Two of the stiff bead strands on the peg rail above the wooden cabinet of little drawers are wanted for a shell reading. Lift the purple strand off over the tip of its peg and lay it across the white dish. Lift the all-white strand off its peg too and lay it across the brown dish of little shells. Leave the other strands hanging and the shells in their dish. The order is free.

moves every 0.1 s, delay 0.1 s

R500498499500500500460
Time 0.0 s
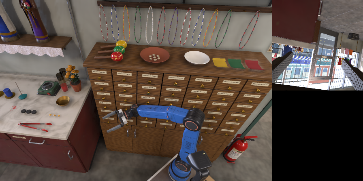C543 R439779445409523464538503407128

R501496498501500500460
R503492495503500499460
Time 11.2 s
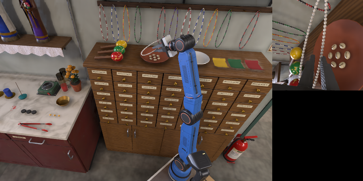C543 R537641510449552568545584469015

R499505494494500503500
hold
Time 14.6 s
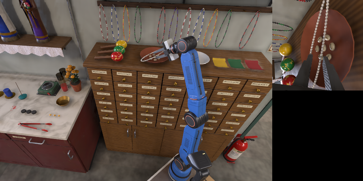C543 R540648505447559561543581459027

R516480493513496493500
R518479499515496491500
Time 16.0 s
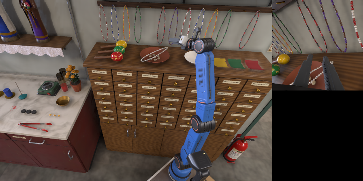C543 R568627519454530584582551526027

R518490518515498488500
R518490517515498488500
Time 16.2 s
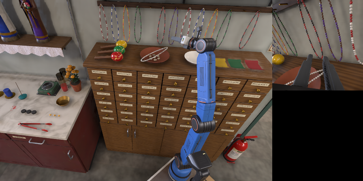C543 R573626524455525586586540533027

R518492518514498488500
R517494517515498488500
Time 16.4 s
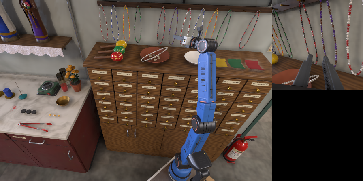C543 R576624528455519587588528539027

R516496517514498489500
R514497513513499491500
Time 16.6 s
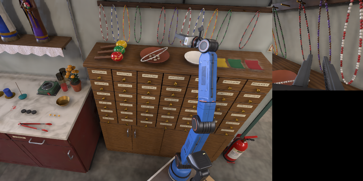C543 R580623533455514588589515543027

R511498511510499493500
R506498505507500495500
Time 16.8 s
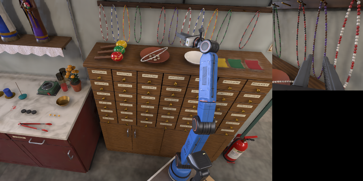C543 R583623536455509589589505545027

R504500504504500497500
hold
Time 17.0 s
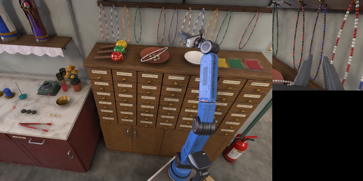C543 R585623538455506589589499546027

hold
hold
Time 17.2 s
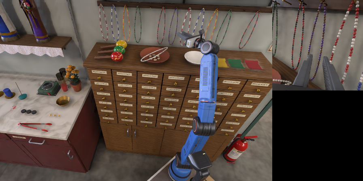C543 R586623538454505589589497546027

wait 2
R499497498
R499497497
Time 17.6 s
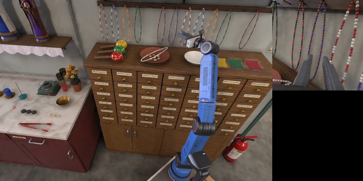C543 R586623538454505589589497546027

R499498497
hold
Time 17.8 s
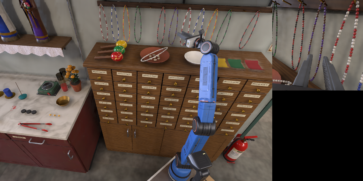C543 R585623538455505589589497546027

hold
hold
R498498504
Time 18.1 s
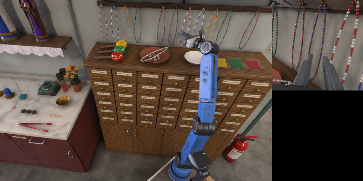C543 R585623538454505589589497546027

R496499510
R492501520
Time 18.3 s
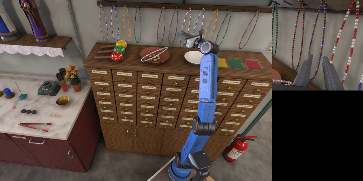C543 R585623539455505589589497546027

R489500526
R488500525
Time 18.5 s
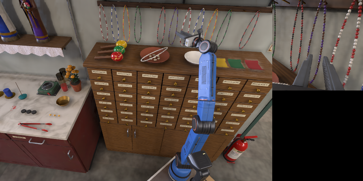C543 R584623543455505589589497546027

R490499519500501500500
R492498511
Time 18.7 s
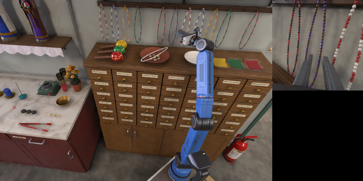C543 R581624550455506589589497546027

R495499508
R498498502
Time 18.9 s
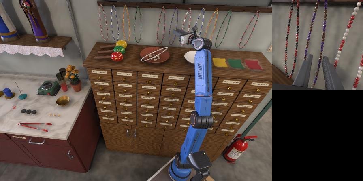C543 R579624553455506589589497545027

hold
R499498498
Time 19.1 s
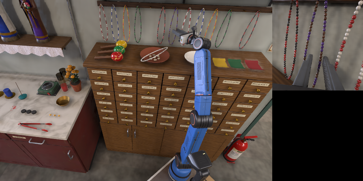C543 R579624554455506589589497545027

hold
R500498498500500500473
R500498498
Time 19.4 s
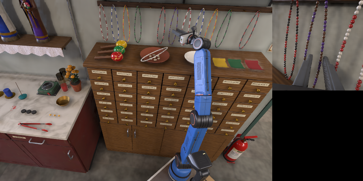C543 R579624554455506589589497545027

hold
hold
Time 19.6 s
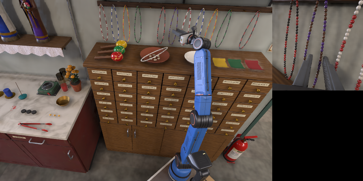C543 R579624554455506589589497545019

hold
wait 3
R500492498
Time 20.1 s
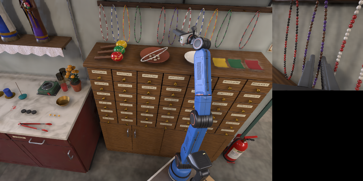C543 R579624554455506589589497545015

R500487496
R499489489
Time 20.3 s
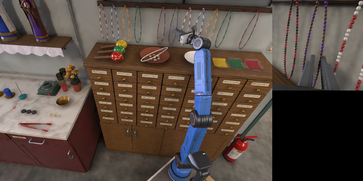C543 R579623554455506589589497545015

R497491479
R497494475500500501500
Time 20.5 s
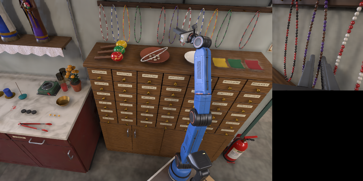C543 R579622553455506589589498545015

R498496477499501503500
R500494477497502507500
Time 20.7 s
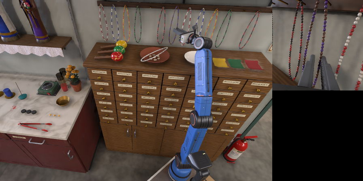C543 R578620548455506589589498545015

R501490475495504510500
R505489475492506513500
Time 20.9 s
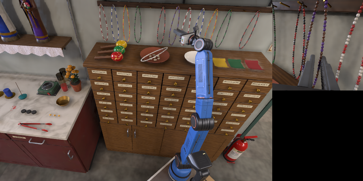C543 R578620543456505590590503544015

R508489476491507515500
R511492478491507515500
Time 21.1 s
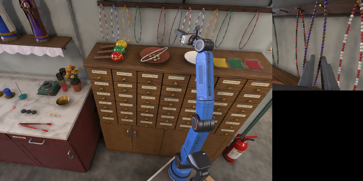C543 R579618538460506591591514539015

R512496481491507515500
R514500482490507514500
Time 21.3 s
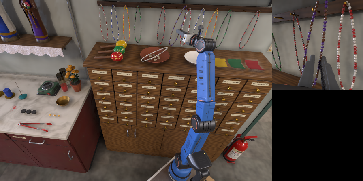C543 R581616534464508593590527533015

R515503483489508514500
R515505484489508514500
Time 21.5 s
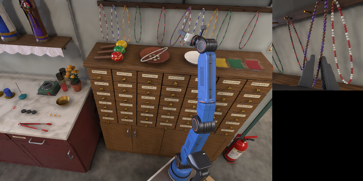C543 R584617530467511594588539526015

R514507485489508513500
R515508485489509513500
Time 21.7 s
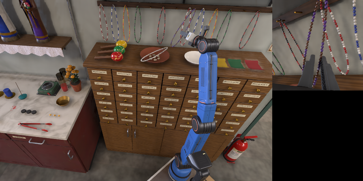C543 R587618527472516595585550517015

R514509485489509513500
R514510485489508513500
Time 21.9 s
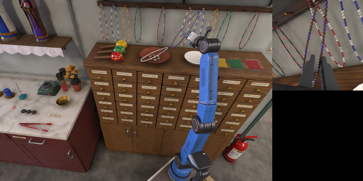C543 R590620525476521595580560507015

R514511486489508513500
R514511486489509513500
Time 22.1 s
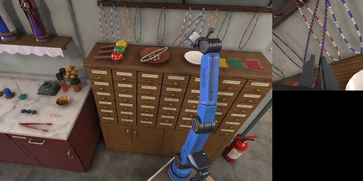C543 R593623522479526594574568497015

R513511486488509513500
R512512486488509513500
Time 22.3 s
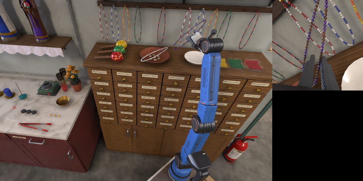C543 R596626519482532593566574487015

R512514486489509513500
R512513484489509513500
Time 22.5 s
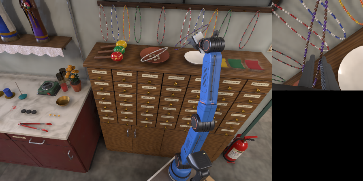C543 R599629517485539591557579476015

R511513484489510513500
R510515487489510513500
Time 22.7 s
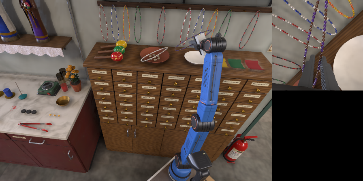C543 R602632513487544589547582466015

R510514485489510512500
R510516485488509512500
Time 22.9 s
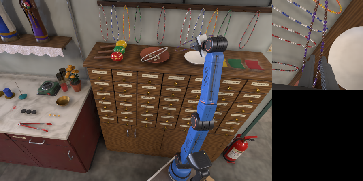C543 R604635511489550586536583457015

R509517486488509512500
R508515486489509510500
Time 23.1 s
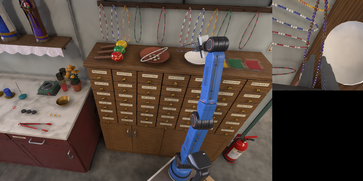C543 R606639508490556582525581447015

R506514489491508508500
R504510492493505506500
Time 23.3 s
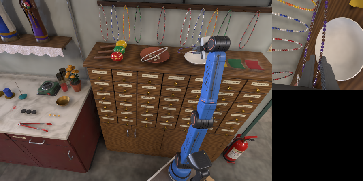C543 R608643505491562578514578439015

R503505493496503504500
hold
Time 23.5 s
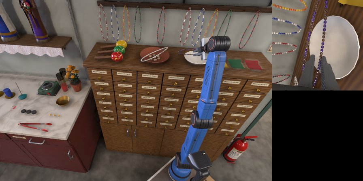C543 R609645503491566575508576435015

hold
hold
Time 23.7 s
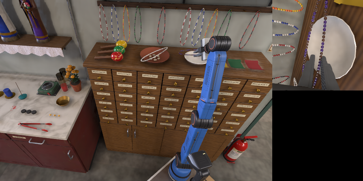C543 R609646503491567574506575434015

R499503498498500500509
R499508497497500500500
